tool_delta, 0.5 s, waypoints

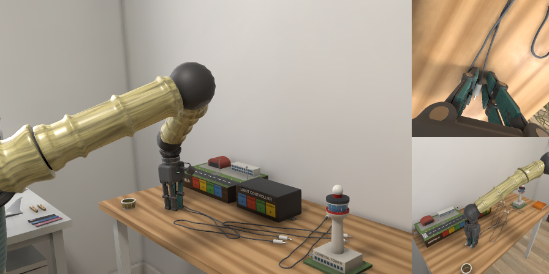R -142 575 1576, 0 100 0, -58 0 -81, 19. Camera 594, -1 21 98, 100 5 0

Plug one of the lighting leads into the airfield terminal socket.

R500500503500500500490
